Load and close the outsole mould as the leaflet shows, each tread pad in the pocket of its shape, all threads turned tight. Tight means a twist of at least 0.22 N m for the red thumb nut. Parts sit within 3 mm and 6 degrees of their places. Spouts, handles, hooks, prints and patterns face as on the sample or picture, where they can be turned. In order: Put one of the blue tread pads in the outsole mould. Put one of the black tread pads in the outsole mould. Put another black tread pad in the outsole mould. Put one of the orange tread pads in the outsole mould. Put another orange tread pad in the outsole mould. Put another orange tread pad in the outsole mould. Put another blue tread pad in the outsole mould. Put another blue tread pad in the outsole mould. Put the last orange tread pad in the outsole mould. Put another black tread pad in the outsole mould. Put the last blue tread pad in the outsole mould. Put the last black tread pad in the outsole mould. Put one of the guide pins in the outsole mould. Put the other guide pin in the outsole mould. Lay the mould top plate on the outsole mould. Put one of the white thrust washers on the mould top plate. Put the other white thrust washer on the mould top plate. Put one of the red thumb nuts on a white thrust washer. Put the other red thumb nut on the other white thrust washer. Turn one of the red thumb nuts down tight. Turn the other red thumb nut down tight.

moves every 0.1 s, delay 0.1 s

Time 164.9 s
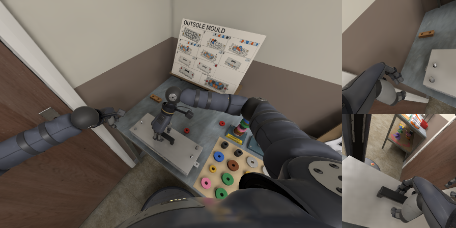C552 R493636322510599504429510430038t515521624i523573625m506573625r490540570l479539560e579585321 L431626332500600500522500402022t515472625i524435626m507434626r490460566l479461560e373577256 E486552

R500478500e501487505
R500485500r500500498
R500493500r500500499
hold
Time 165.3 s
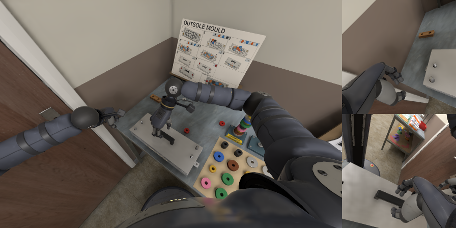C552 R493627322510599505429510430038t515521624i523573625m506573625r490540566l479539560e579581323 L431626332500600500522500402022t515472625i524435626m507434626r490460566l479461560e373577256 E486552

hold
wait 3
R500501500
hold
hold
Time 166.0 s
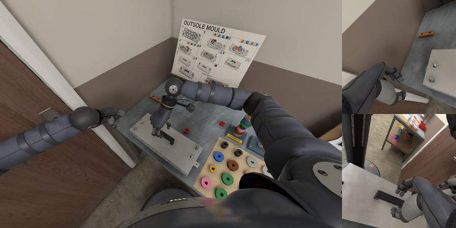C552 R493627322510599504429510430038t515521624i523573625m506573625r490540566l479539560e579581323 L431626332500600500522500402022t515472625i524435626m507434626r490460566l479461560e373577256 E486552

hold
Rt500499500i500502501
Rt500492501i499510502m499492496
Rt500480501i496521501m499478480
Rt500472500i495528499m500472460
Rt500475498i494523497m501480456
Ri495513497
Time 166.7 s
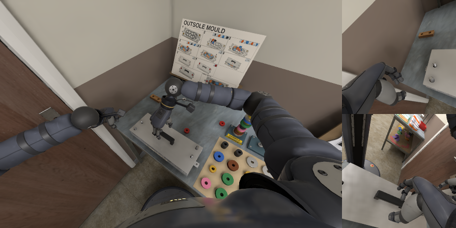C552 R493627322510599504429510430054t515503626i520593627m505551605r490540566l479539560e579581323 L431626332500600500522500402022t515472625i524435626m507434626r490460566l479461560e373577256 E486552

Rm501498490
Rm500500496
hold
R502500506501504501500t500512501i499492502
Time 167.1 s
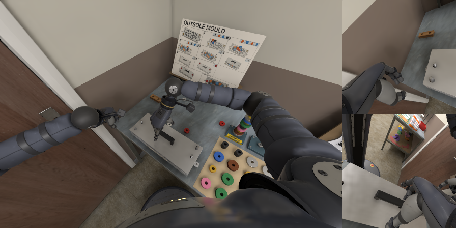C552 R493627322510599504429510430071t515488623i515606624m506543576r490540566l479539560e579581323 L431626332500600500522500402022t515472625i524435626m507434626r490460566l479461560e373577256 E486552

R507501517501510502500t501516500i500489502
R513503530501517502500t501514498i500488501
R517507540502524503500t500510493i500488495
R519512547503528504500t501511486i500490491
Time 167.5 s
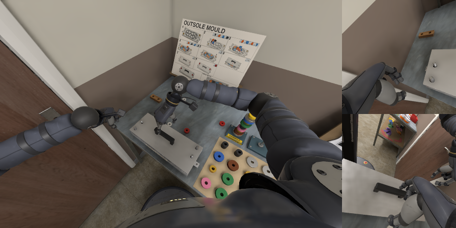C552 R496628329509600504420509441052t515503623i515595626m506544574r490540566l479539560e584581321 L431626332500600500522500402022t515472625i524435626m507434626r490460566l479461560e374577256 E486552

R521516550504530503500t501510485i501487482
R521519551504530503500t501511489i501489486
R520521551504530503500t500505494i501491491
R520523550505531502500i500497498
